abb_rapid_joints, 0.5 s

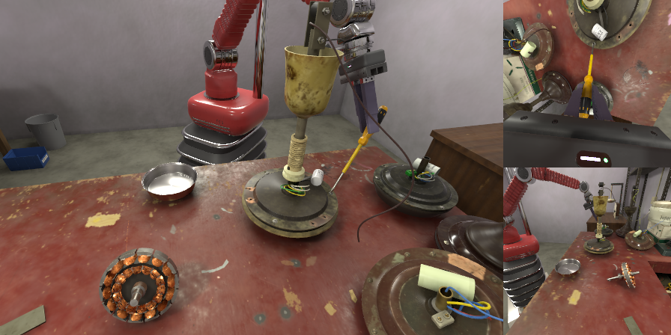R joints -62 37 70 3 46 -68, 385 703 215, 18 42 -89, -75 -52 -40, 23. Camera 1030 728 479, -73 -39 -57, -50 87 4
MoveAbsJ [-61.8,36.7,69.9,3.1,46.2,-67.5], vmax, fine, tool0;
g_MoveTo 22.9;

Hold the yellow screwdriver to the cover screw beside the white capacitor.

MoveAbsJ [-60.5,31.5,80.1,9.6,42.0,-93.1], vmax, fine, tool0;
g_MoveTo 0.0;
